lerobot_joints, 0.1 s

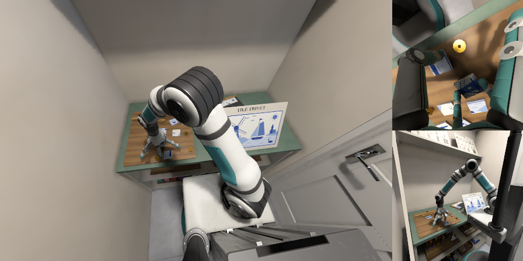R joints -43 32 108 6 45 29, 398 347 49, -12 -2 -99, 98 17 -13, 95, tips 0 -55 147, 113 -37 129, 33 45 146, -33 45 147, -113 -37 129. Torso joints 644. Base. Head -8 56. Camera 12 180 777, 55 -8 -83, -13 -99 0
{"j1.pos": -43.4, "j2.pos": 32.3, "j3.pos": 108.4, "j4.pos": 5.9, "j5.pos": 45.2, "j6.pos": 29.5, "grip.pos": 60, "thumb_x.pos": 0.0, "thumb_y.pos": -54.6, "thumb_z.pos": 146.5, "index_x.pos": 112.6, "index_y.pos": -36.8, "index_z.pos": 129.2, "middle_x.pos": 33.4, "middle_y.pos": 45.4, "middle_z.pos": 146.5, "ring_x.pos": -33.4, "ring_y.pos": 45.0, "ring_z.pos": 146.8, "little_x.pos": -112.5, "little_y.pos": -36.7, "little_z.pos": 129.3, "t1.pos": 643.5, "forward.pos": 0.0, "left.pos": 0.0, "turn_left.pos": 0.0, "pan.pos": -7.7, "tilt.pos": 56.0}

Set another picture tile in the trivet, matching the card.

{"j1.pos": -41.8, "j2.pos": 30.6, "j3.pos": 108.8, "j4.pos": 5.5, "j5.pos": 46.5, "j6.pos": 28.2, "grip.pos": 51, "thumb_x.pos": 0.0, "thumb_y.pos": -55.7, "thumb_z.pos": 146.5, "index_x.pos": 112.9, "index_y.pos": -37.1, "index_z.pos": 129.0, "middle_x.pos": 27.3, "middle_y.pos": 45.2, "middle_z.pos": 145.7, "ring_x.pos": -27.2, "ring_y.pos": 43.7, "ring_z.pos": 146.5, "little_x.pos": -112.2, "little_y.pos": -36.3, "little_z.pos": 129.4, "t1.pos": 643.6, "forward.pos": 0.0, "left.pos": -0.1, "turn_left.pos": 0.0, "pan.pos": -7.8, "tilt.pos": 56.0}
